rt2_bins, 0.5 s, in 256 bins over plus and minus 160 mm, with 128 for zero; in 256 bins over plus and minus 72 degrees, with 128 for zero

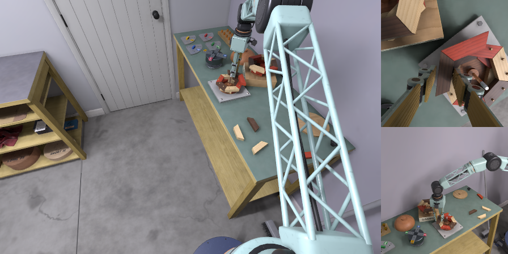R 1091 21 97, 0 0 -100, -92 38 0, 39. Base. Camera 55 217 795, 62 6 -78, 9 -100 0

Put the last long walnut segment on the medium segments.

0 128 128 130 128 128 128 206 128 128 128
